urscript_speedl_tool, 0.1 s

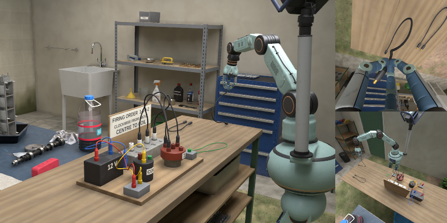R 388 379 2230, -8 99 13, -78 -14 61, 0, tips 0 -13 148, 5 1 149, -5 2 149. Base. Camera 1491, 1 24 97, 100 -3 0

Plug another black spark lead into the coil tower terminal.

speedl(in_tool([0.082, -0.007, -0.243, -0.01, -0.38, -0.60]), a=5)
rq_move(206)
set_thumb([0.000, -0.051, 0.040])
set_index([0.060, 0.040, 0.080])
set_middle([-0.060, 0.041, 0.080])
set_base([0.000, 0.000, 0.00])
